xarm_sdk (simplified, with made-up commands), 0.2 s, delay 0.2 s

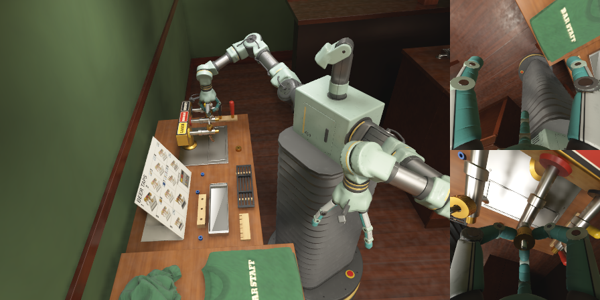R 234 -659 226, 0 0 -100, -58 -82 0, 27, tips 0 -23 132, 19 10 132, -18 9 132. L 334 357 451, 0 0 -100, 84 -54 0, 142, tips 0 82 147, 71 -41 147, -71 -41 147. Base. Camera 849 687 1204, -35 -68 -65, -86 51 -8
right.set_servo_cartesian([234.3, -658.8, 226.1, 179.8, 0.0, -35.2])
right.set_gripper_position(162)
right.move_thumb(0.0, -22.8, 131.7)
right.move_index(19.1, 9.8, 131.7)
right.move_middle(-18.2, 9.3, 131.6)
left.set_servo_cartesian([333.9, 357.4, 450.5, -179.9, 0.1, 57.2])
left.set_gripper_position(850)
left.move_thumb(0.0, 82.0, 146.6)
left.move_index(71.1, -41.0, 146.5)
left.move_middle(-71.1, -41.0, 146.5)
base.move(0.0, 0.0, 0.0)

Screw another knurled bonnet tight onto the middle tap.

right.set_servo_cartesian([233.6, -658.9, 207.6, 179.8, 0.0, -35.2])
right.set_gripper_position(76)
right.move_thumb(0.0, -15.7, 127.7)
right.move_index(10.8, 3.3, 126.6)
right.move_middle(-10.0, 3.7, 126.6)
left.set_servo_cartesian([333.9, 357.3, 450.5, -179.8, 0.1, 57.2])
base.move(-0.1, -0.2, 0.0)
